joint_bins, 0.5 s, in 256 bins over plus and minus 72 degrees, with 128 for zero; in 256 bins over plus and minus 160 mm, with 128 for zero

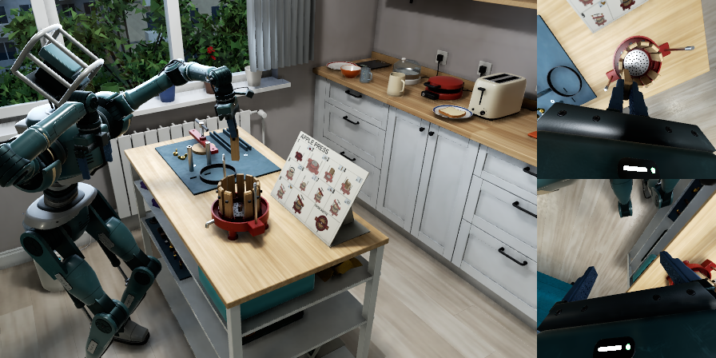R joints 127 48 -82 131 -47 99 -92, 248 -151 360, -1 0 -100, -1 100 0, 110. L joints 122 31 -108 71 -72 91 44, 569 207 356, 17 3 -98, 11 -99 -1, 11. Torso joints 377. Base. Camera 1092 -1186 1000, -24 84 -49, 96 27 -1

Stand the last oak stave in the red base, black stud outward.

128 128 128 128 128 128 128 255 120 90 130 86 130 132 140 0 128 128 128 128
